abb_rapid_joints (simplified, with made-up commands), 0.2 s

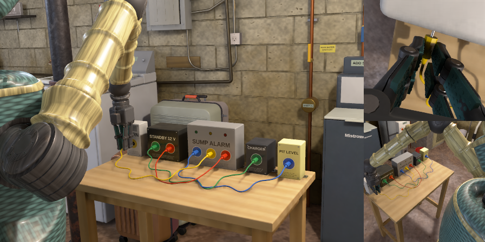R joints 134 -17 44 87 -29 -50 49, 662 287 63, 3 0 -100, 22 -98 1, 13. Torso joints 523. Camera -329 -994 507, 70 68 -22, 69 -72 -5
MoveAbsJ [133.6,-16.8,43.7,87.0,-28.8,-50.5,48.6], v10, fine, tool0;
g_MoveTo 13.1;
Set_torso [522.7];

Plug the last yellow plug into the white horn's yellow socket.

MoveAbsJ [133.2,-16.9,43.5,86.2,-28.8,-50.7,48.3], v30, fine, tool0;
g_MoveTo 0.0;
